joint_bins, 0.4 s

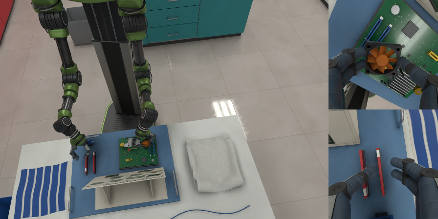R joints -9 13 85 38 -75 73, 646 -78 884, 51 1 -86, 19 -98 10, 24, tips 0 -20 145, 12 20 146, -12 20 147. L joints 16 1 102 32 -79 116, 517 292 867, 7 8 -99, 69 -72 -1, 49, tips 0 32 144, 12 -35 146, -12 -35 146. Torso joints 687. Base. Camera 1184 506 2247, -55 -7 -83, -9 100 -3

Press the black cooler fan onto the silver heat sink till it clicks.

128 128 128 128 128 128 47 128 128 128 128 128 128 128 128 128 100 128 127 141 97 87 70 128 128 128 128 128 128 128 128 128 128 128 128 128
